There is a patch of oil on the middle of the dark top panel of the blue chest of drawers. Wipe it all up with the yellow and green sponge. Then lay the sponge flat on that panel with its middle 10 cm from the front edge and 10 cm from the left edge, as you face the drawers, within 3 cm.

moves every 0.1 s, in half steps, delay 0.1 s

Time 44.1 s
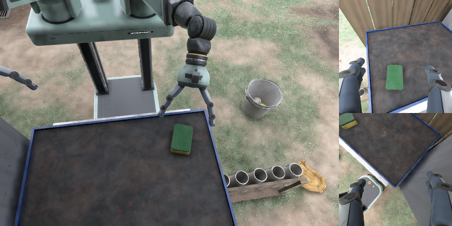C560 R402620327531590471440495420126t500425646i512574647m488574647e385575368 L521637329488567427401500517126t500575645i512426647m488425646e517599395

done
